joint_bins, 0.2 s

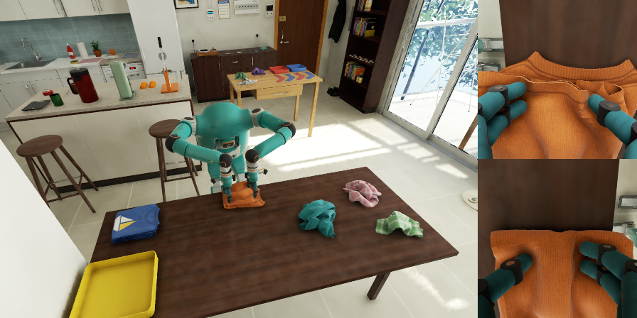R joints 129 47 -91 82 103 -81 -119, 576 -65 26, 1 -1 -100, -100 0 -1, 53, tips 0 -37 145, 12 33 146, -12 33 146. L joints 125 49 -84 84 -81 86 62, 571 77 28, 0 1 -100, 100 1 0, 69, tips 0 43 145, 12 -43 146, -12 -43 147. Torso joints 312. Base. Camera 1556 -158 959, -81 13 -58, 20 98 -5

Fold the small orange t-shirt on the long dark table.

128 129 128 129 128 128 129 107 128 128 128 128 128 128 128 128 128 128 129 128 129 128 128 129 141 128 128 128 128 128 128 128 128 128 128 124 128 128
